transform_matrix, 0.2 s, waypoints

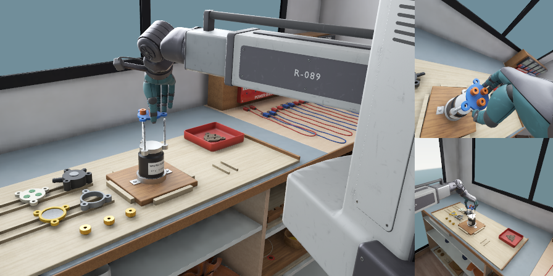R 618 317 212, 0 -1 -100, 98 -22 1, 49, tips 14 15 122, 21 81 123, 4 76 123, -12 72 119, -28 74 107. Base. Camera -399 533 572, 87 -31 -38, -32 -95 3
matrix: 0.219 0.976 0.003 0.618 0.976 -0.219 -0.009 0.317 -0.008 0.005 -1.000 0.212; gripper: 0.049; thumb: 0.014 0.015 0.122; index: 0.021 0.081 0.123; middle: 0.004 0.076 0.123; ring: -0.012 0.072 0.119; little: -0.028 0.074 0.107
base: 0.000 0.000 0.000

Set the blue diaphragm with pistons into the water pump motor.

matrix: 0.219 0.976 0.003 0.619 0.976 -0.219 -0.009 0.316 -0.008 0.005 -1.000 0.207; gripper: 0.034; thumb: 0.016 0.031 0.119; index: 0.021 0.067 0.122; middle: 0.005 0.073 0.122
